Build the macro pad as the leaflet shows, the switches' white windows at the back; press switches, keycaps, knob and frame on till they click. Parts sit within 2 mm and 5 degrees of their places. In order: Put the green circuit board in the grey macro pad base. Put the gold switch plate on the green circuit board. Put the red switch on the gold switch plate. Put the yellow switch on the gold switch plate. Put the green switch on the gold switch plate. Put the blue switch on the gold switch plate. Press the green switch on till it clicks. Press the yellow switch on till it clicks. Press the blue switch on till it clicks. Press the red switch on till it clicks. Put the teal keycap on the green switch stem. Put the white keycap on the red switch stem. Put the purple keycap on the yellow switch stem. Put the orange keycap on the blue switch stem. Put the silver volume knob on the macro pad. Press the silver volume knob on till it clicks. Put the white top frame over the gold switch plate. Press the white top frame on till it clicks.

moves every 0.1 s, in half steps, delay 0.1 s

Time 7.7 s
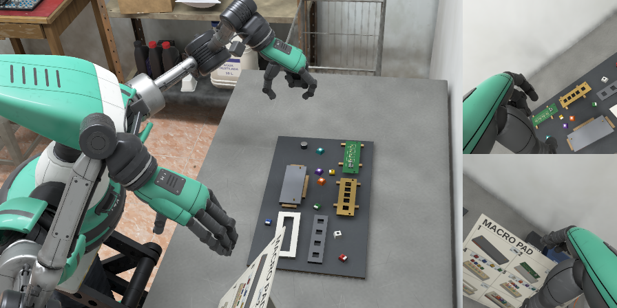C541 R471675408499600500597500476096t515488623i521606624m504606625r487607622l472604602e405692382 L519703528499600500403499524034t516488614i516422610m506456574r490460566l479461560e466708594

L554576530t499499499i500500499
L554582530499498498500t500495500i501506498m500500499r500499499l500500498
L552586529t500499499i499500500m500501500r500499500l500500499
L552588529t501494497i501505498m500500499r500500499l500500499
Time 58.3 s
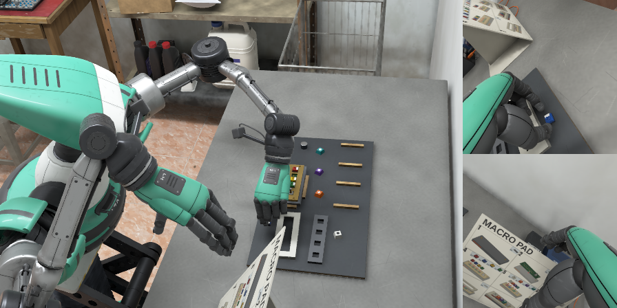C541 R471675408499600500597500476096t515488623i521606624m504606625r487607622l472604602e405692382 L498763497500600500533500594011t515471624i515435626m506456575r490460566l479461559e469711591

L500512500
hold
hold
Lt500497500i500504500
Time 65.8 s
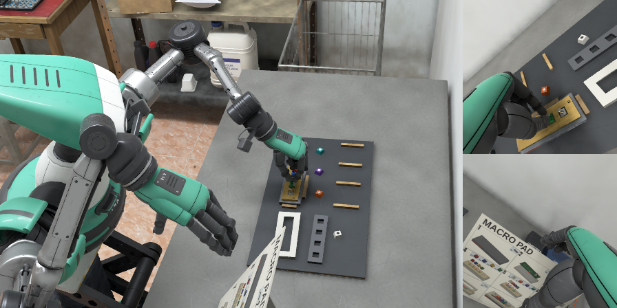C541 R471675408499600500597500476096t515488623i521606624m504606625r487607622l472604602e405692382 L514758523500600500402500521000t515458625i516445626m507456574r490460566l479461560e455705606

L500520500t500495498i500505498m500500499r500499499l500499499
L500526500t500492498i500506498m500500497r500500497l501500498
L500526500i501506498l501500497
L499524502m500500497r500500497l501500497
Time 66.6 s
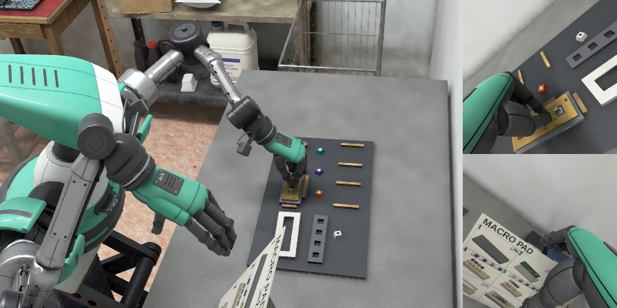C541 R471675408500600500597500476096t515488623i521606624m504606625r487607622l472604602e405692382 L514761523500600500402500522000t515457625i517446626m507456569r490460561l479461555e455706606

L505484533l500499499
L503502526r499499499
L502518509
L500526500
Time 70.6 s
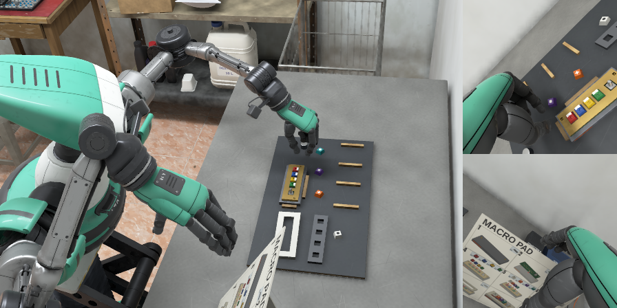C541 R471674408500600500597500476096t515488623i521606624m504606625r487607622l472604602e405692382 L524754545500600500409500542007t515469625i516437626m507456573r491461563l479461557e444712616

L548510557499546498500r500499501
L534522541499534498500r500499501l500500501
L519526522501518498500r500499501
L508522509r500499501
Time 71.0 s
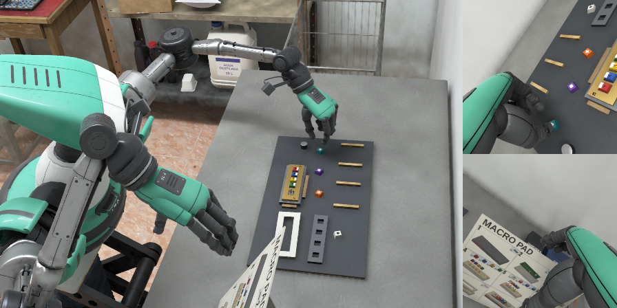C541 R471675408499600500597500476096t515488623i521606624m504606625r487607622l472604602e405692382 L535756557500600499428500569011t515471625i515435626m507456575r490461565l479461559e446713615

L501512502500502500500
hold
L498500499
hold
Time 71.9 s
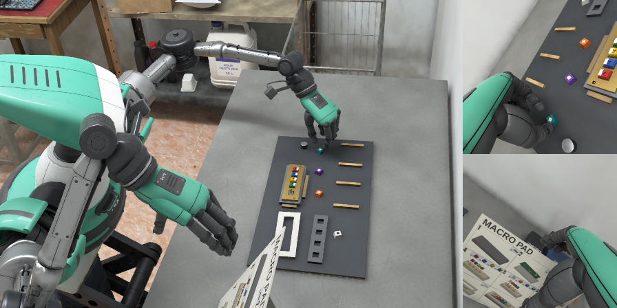C541 R471675408499600500597500476096t515488623i521606624m504606625r487607622l472604602e405692382 L536762558500600500430500572011t515471625i515435626m507456575r491460566l479461559e446714614

L500522500502500501500
L500514500
hold
hold
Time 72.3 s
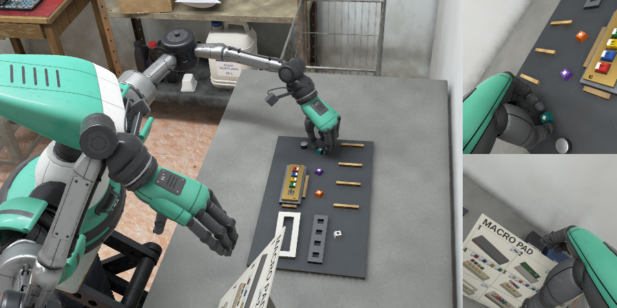C541 R471675408499600500597501476096t515488623i521606624m504606625r487607622l472604602e405692382 L536766558500600500430500572011t515471625i515435626m507456575r491460566l479461559e446714614

Lt499496500i500504500
Lt499494500i500506500
Lt500494500i501506500
Lt500494500i501506500
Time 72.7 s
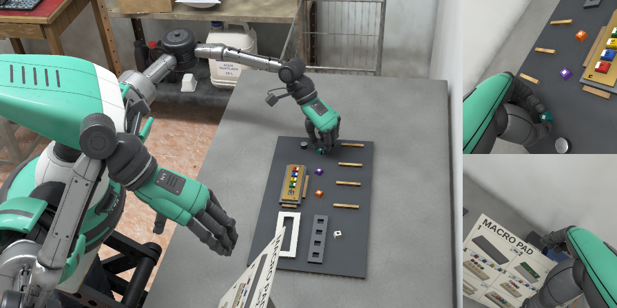C541 R471675408499600500597500476096t515488623i521606624m504606625r487607622l472604602e405692382 L536766558500600500430500572004t515467625i515439626m507456575r491460566l479461559e446714614

Lt500498499i500503499
Lt501494498i501507498m500500498r500500499l500500499
Lt501490496i501509496m500500497r500500497l500500497
Lt501490497m500500497l501500497
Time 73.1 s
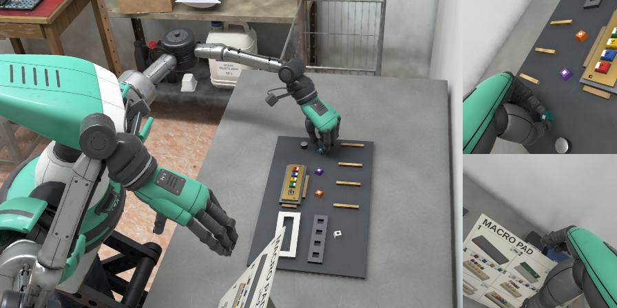C541 R471675408499600500597500476096t515488623i521606624m504606625r487607622l472604602e405692382 L536766558500600500430500572002t515466625i516441626m507456574r491460565l479461559e446714614

Lt501490497i502509497m500500497r500500497
Lm500500497r499500497l501499497
Lm500500497
L500496500t501489497i501511497m500500497r500500497l500500498
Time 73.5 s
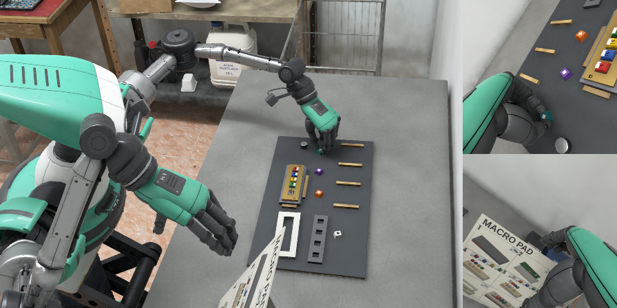C541 R471675408499600500597500476096t515488623i521606624m504606625r487607622l472604602e405692382 L536766558500600500430500572002t515465624i516441625m507456569r490460561l479460555e446714614

L498476499t501487496i501513496m500500497r500499497l500500498
L499456498t502486496m500500497
L493450490500496500500m500500497r500499498l500499498
L486456477500488500500m500500497r500499498
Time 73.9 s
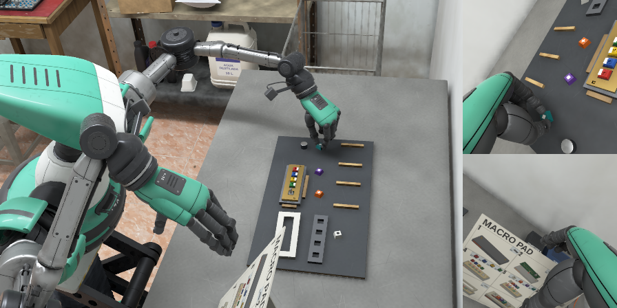C541 R471675408499600500597500476096t515488623i521606624m504606625r487607622l472604602e405692382 L536760558500600500430500571001t515465624i516441626m507456566r490459558l479460553e446714614

L475466457500478500500
L464478438500470500500i502513495m500499498r499499499l500499499
L455490425500464500500
L451496417500460500500e509482490
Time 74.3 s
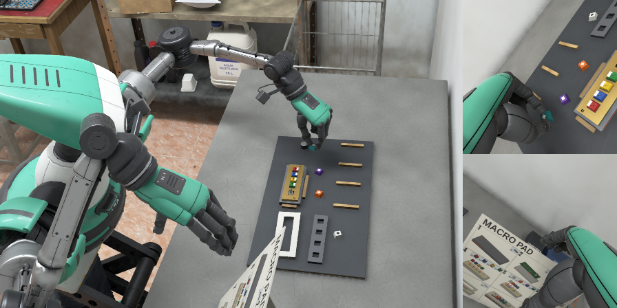C541 R471675408499600500597501476096t515488623i521606624m504606625r487607622l472604602e405692382 L528754545500600500416500555002t515465625i516442625m507455563r490458556l478459551e445712615

L449498415500458500500e524472480
L453500418500458500500e532468474
L460506428498464499500e536470469
L468512443498472499500
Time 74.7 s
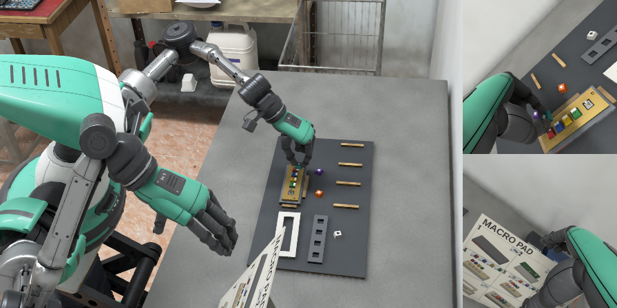C541 R471675408499600500597500476096t515488623i521606624m504606625r487607622l472604602e405692382 L518754528501600500404500528002t515465625i516442625m507455563r490458556l478459551e451706609

L479514465499484502500
L490512483499492502500
L495508495
hold
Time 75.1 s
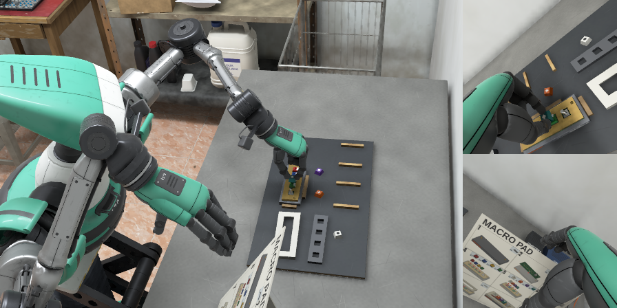C541 R471675408499600500597500476096t515488623i521606624m504606625r487607622l472604602e405692382 L515757523500600500402500520002t515465625i516442625m507455563r490458556l478459551e455704606

hold
hold
L500504500
L500510500
L500514500
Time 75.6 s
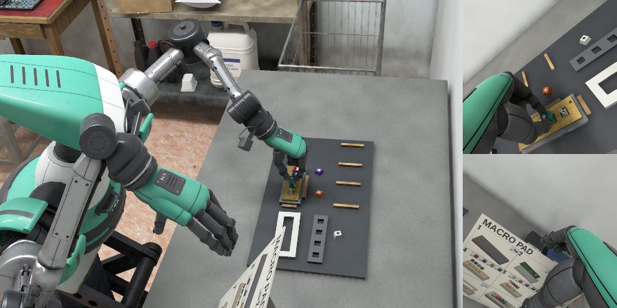C541 R471675408499600500597500476096t515488623i521606624m504606625r487607622l472604602e405692382 L514758523500600500402500520002t515465625i516442625m507455563r490458556l478459551e455704606

L500512500
L500514500
L500518500
L500520500
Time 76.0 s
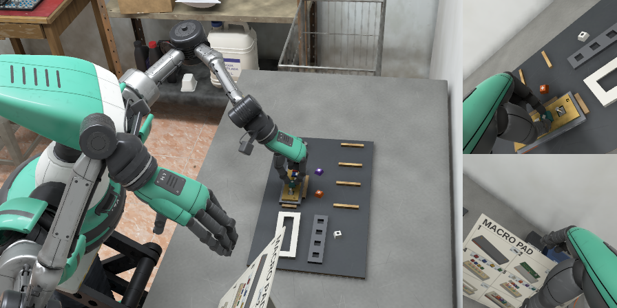C541 R471674408500600500597500476096t515488623i521606624m504606625r487607622l472604602e405692382 L515761523500600500402500520002t515465625i516442625m507455563r490458556l478459551e455705606

L500522500
L499522502
L501518502
L499504502
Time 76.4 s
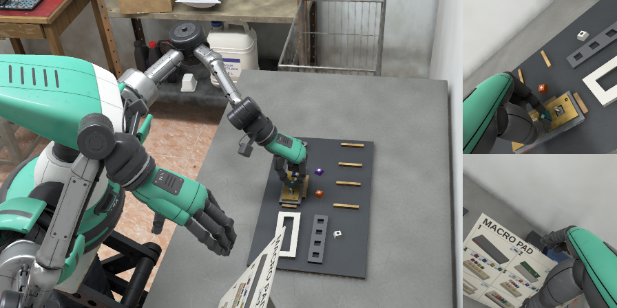C541 R471675408500600500597500476096t515488623i521606624m504606625r487607622l472604602e405692382 L515762523501600500402501520002t515465625i516441625m507455563r490458556l478459551e455706606

L499490502t502489497i502510497r500499500
L500490500t500497499i500503499
Lt500501500i500499500r500501500
Lt500501500i500499500r500501500
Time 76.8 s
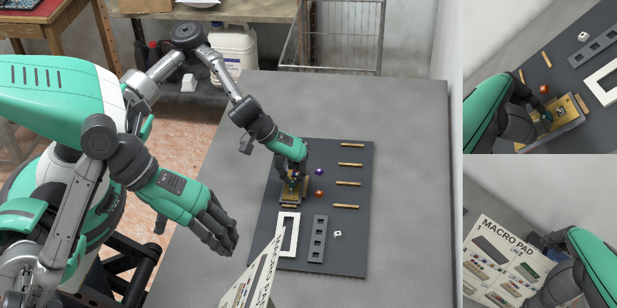C541 R471675408499600500597501476096t515488623i521606624m504606625r487607622l472604602e405692382 L515760523500600500402500520003t515466625i516441625m507455563r490457556l478459551e455706606

Lt500502500i500498500
Lt500502500i500498500
Lt500504500i499496500
Li499497500m500500502r500500501l500501501
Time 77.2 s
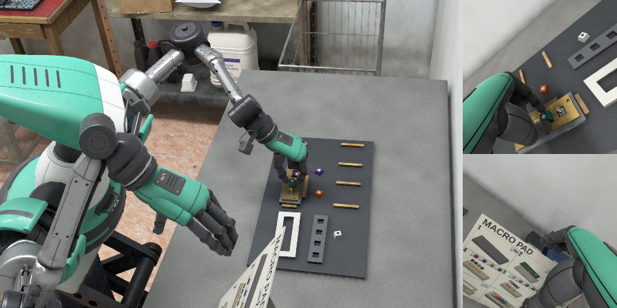C541 R471675408499600500597500476096t515488623i521606624m504606625r487607622l472604602e405692382 L515760523500600500402500520008t515469625i515437626m507455563r490458556l478459551e455705606

Lr500502503l501502503
Lm500501507r500501506l501501505
Lm499501504
Lm499501507r500500503l500500502
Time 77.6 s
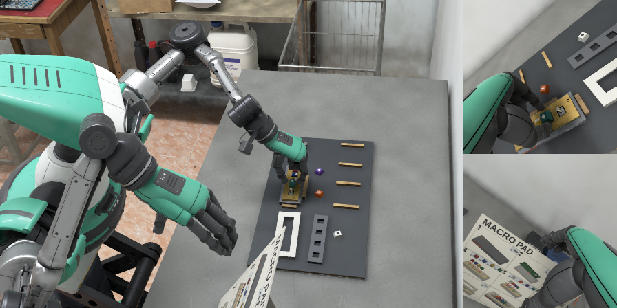C541 R471675408499600500597500476096t515488623i521606624m504606625r487607622l472604602e405692382 L515760523500600500402500520010t515471625i515435626m507456568r490460562l479460555e455705606

Lm499500505r500500502l500500502
Lm500500505r500500502
Lr500500502l500500502
L500496500t500501500r500500502l500500502
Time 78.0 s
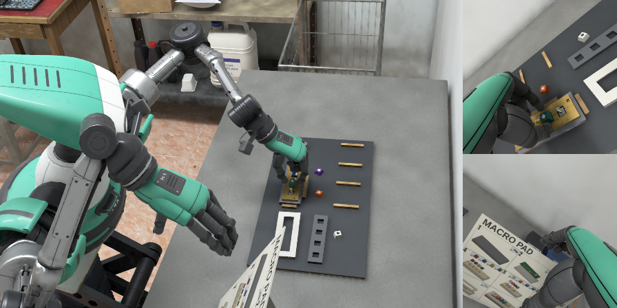C541 R471675408499600500597500476096t515488623i521606624m504606625r487607622l472604602e405692382 L515760523500600500402500520010t515471625i515435626m506457573r490460564l478460557e455705606

L500484500r500500502
L501470496501498498500e499482496
L510470480500496500500
L523478463500492500500l501501501
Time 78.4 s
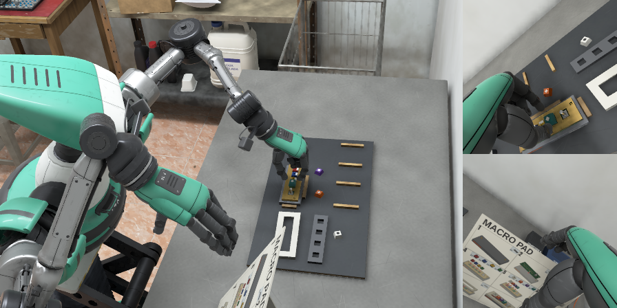C541 R471674408499600500597500476096t515488623i521606624m504606625r487607622l472604602e405692382 L515755521500600500402500519011t515472625i515435626m506457574r490460566l478460559e456702604

L538490440500486500500
L550496421500482500500
L555498410500480500500
L555498408499478498500e555476389
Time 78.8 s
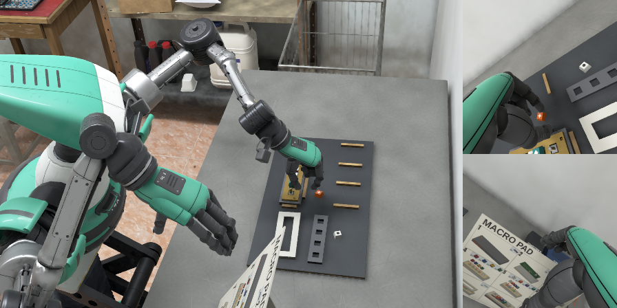C541 R471675408499600500597500476096t515488623i521606624m504606625r487607622l472604602e405692382 L524754508499600500400499509011t515472625i515435626m506457574r490460566l479461560e465698592

L553498409499480498500
L551500415499480498500
L543510429499484498500
L533522449498488499500
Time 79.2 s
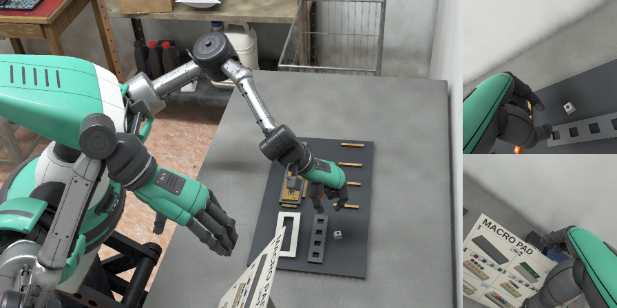C541 R471675408499600500597500476096t515488623i521606624m504606625r487607622l472604602e405692382 L536755488500600500400500492011t515472625i515435626m506457574r490460566l479461560e476695564

L518526472
L507524491501498498500
L502512501
L500504500
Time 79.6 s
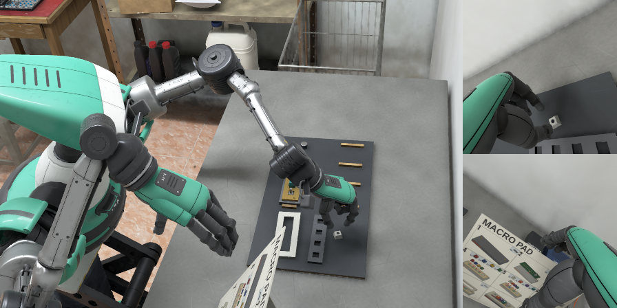C541 R471675408499600500597500476096t515488623i521606624m504606625r487607622l472604602e405692382 L538759484500600500401500489011t515472625i515435626m506457574r490460566l479461560e477698558

hold
hold
L498510501e501498496
L498522501500498500500e501502496
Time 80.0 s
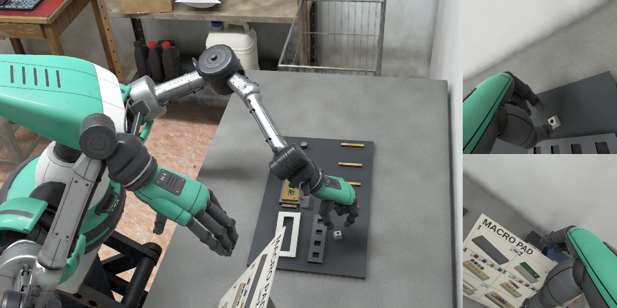C541 R471675408499600500597500476096t515488623i521606624m504606625r487607622l472604602e405692382 L538760484500600500401500490011t515472625i515435626m506457574r490460566l479461560e477698558

L498528499
L500524500
L500520500
L500512500
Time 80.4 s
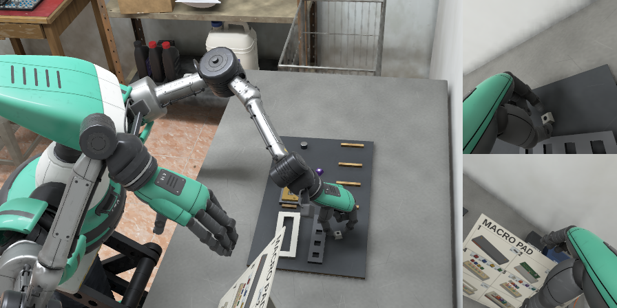C541 R471675408499600500597500476096t515488623i521606624m504606625r487607622l472604602e405692382 L538765484500600500401500489011t515472625i515435626m506457574r490460566l479461560e478699558

L499506502
hold
hold
Lt500496500i500504500
Lt500494500i501506500
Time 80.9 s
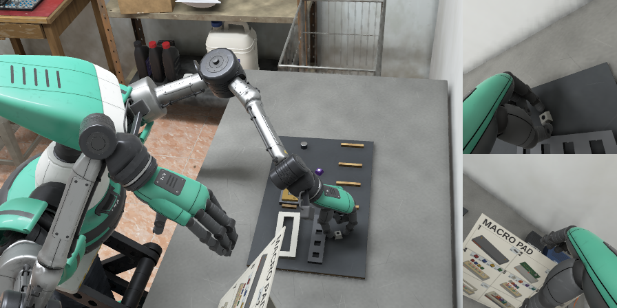C541 R471675408499600500597500476096t515488623i521606624m504606625r487607622l472604602e405692382 L538767484500600500401500489011t515472625i515435626m506457574r490460566l479461560e478700558

Li501506500
Lt500494500i501506500
Li500503500
Lt500494498i500505498r500500499l500500499
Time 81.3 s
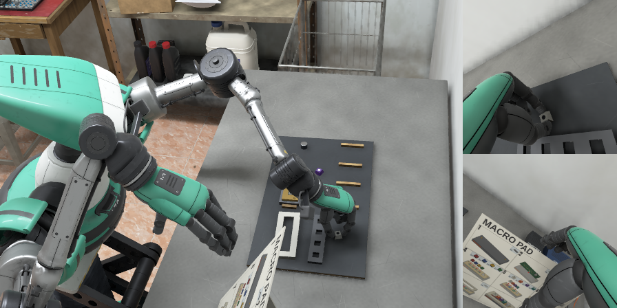C541 R471675408499600500597500476096t515488623i521606624m504606625r487607622l472604602e405692382 L538766484500600500401500489004t515468625i516441626m506457574r490460566l479461560e478700558

L502502501t501490496i502509496m500500497r500500497l500500497
Ll501500497
Lt501489497i502509497m500500497r500500497l501499497
Lm500500497r500500497l501499497
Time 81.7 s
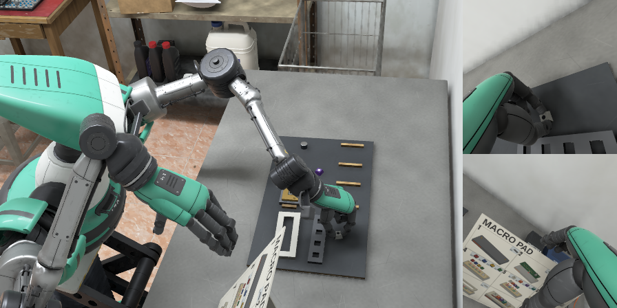C541 R471675408499600500597500476096t515488623i521606624m504606625r487607622l472604602e405692382 L538767484500600500401500489002t515466624i517442625m506456572r490460563l479461557e478700558

Lm500500497
Lt501490497m500500497r500500497l500500498
hold
L500496500t501489497i501511497m500500497r500499497l500500498
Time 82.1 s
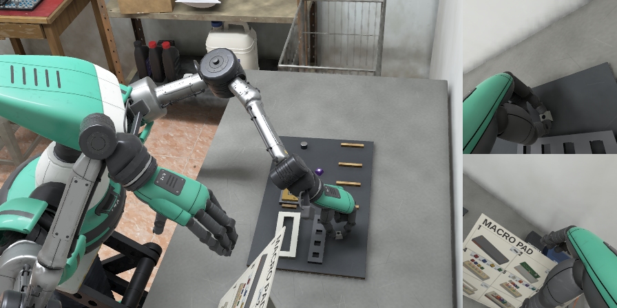C541 R471675408499600500597500476096t515488623i521606624m504606625r487607622l472604602e405692382 L538767484500600500401500489002t515466625i517442625m506456568r490460560l479460554e478700558

L500476500t501486496i501513496m500500497l500499498
L498452501m500500497r500499498
L492446514498502499500t502486496i502514495m500499497r500499498l500499499
L485454531500506500500l500499499e485474539
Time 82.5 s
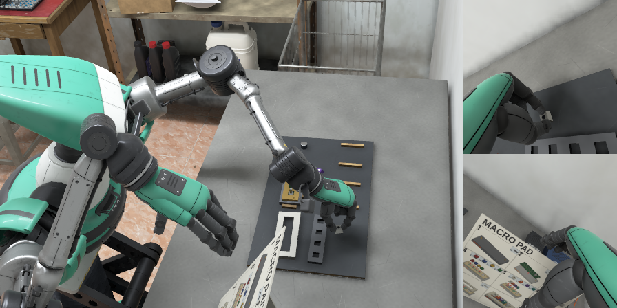C541 R471675408499600500597501476096t515488623i521606624m504606625r487607622l472604602e405692382 L538759485500600500401500489002t515465625i516442626m506456564r490459557l478459552e477697560

L478468556500508500500e479480567
L470478577500512500500r499499499e473488586
L465492592499514502500e465500602
L462494597500514500500
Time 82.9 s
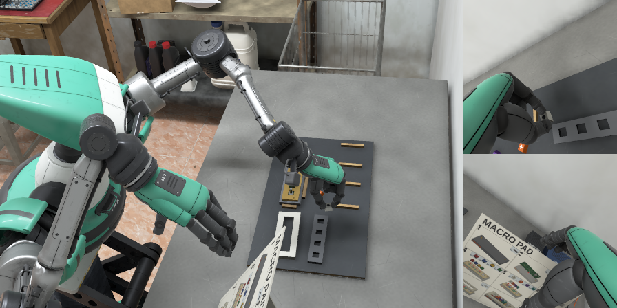C541 R471674408499600500597500476096t515488623i521606624m504606625r487607622l472604602e405692382 L532754500501600499400501497002t515465625i516442626m506455563r490458556l478459551e471694578

L459502599502514501500
L461500599501516502500
L461500599501516502500
L460502597502514501500e427536587
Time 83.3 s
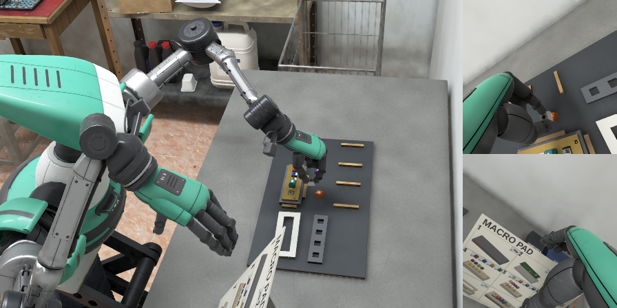C541 R471675408499600500597501476096t515488623i521606624m504606625r487607622l472604602e405692382 L525754519501600499400501507002t515465625i516442626m506455563r489458556l478459551e463699595

L466504584502512501500
L473510567501510502500
L484514543501506502500
L492514521
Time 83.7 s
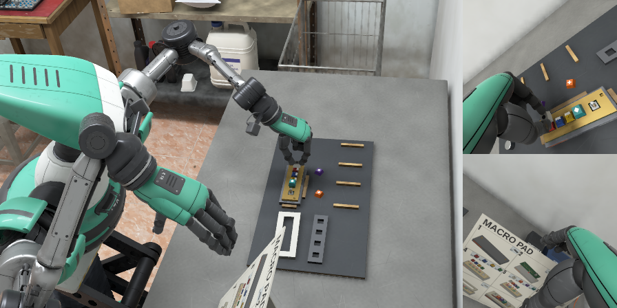C541 R471674408499600500597500476096t515488623i521606624m504606625r487607622l472604602e405692382 L518756536501600500401501516002t515465625i516442626m506455563r489458556l478459551e448708613

L498510508500502500500
hold
hold
hold
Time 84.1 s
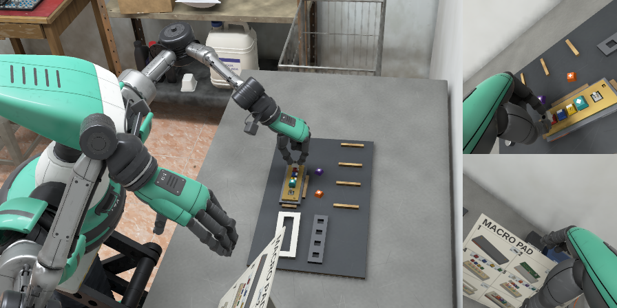C541 R471675408499600500597500476096t515488623i521606624m504606625r487607622l472604602e405692382 L518757537501600500401501517002t515465625i516442626m506455563r489458556l478459551e447710613

L501506498499504502500
L501512498499506502500
L500512500500504500500
L499510502
L500514500
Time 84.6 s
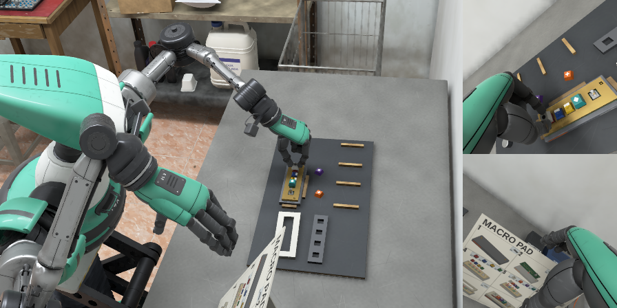C541 R471675408499600500597500476096t515488623i521606624m504606625r487607622l472604602e405692382 L518759537500600500402500520002t515465625i516442626m506455563r489458556l478459551e446710614

L500518500
L500520500
L500522500
L500522500
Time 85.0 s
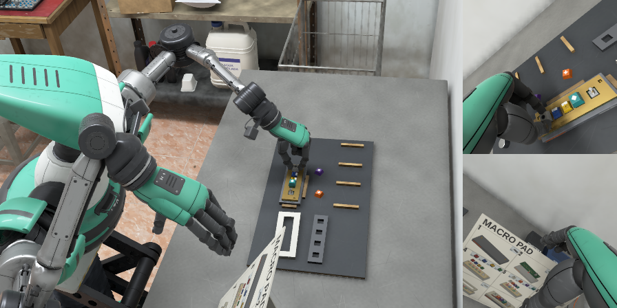C541 R471674408500600500597500476096t515488623i521606624m504606625r487607622l472604602e405692382 L518761537501600499402501520002t515466625i516442626m506455563r489458556l478459551e447711614

L499518502
L499504502
L499490502501500502500t501489497i502510497
L500490500t500497499i500504499
